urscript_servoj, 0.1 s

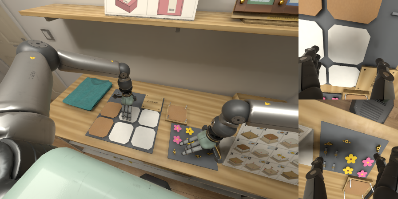R joints 99 38 -115 128 -71 -7 62, 390 -166 103, 1 -1 -100, -43 90 -1, 126, tips 0 -76 145, 23 102 129, 0 74 146, -23 101 131. L joints 102 46 -125 101 -63 3 -29, 513 298 75, 0 0 -100, 99 14 0, 126, tips 0 81 141, 23 -79 144, 0 -79 143, -23 -79 143. Torso joints 766. Base. Head 19 49. Camera 129 27 690, 62 21 -75, 32 -95 0
servoj([1.7196, 0.6680, -2.0035, 2.2342, -1.2349, -0.1282, 1.0772]) # right
rq_move(0) # right
set_thumb([0.000, -0.076, 0.145]) # right
set_index([0.023, 0.102, 0.129]) # right
set_middle([0.000, 0.074, 0.146]) # right
set_ring([-0.023, 0.101, 0.131]) # right
servoj([1.7743, 0.8062, -2.1813, 1.7609, -1.0969, 0.0513, -0.5086]) # left
rq_move(0) # left
set_thumb([0.000, 0.081, 0.141]) # left
set_index([0.023, -0.079, 0.144]) # left
set_middle([0.000, -0.079, 0.143]) # left
set_ring([-0.023, -0.079, 0.143]) # left
set_torso([0.766])
set_base([0.000, 0.000, 0.0000])
set_head([0.3286, 0.8496])

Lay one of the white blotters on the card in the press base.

servoj([1.7200, 0.6678, -2.0034, 2.2337, -1.2354, -0.1274, 1.0770]) # right
set_thumb([0.000, -0.077, 0.144]) # right
set_index([0.023, 0.101, 0.130]) # right
set_ring([-0.023, 0.103, 0.129]) # right
servoj([1.7658, 0.8401, -2.1720, 1.7645, -1.1088, 0.0390, -0.6003]) # left
set_thumb([0.000, 0.082, 0.141]) # left
set_ring([-0.023, -0.080, 0.143]) # left
set_base([0.000, 0.000, -0.0003])
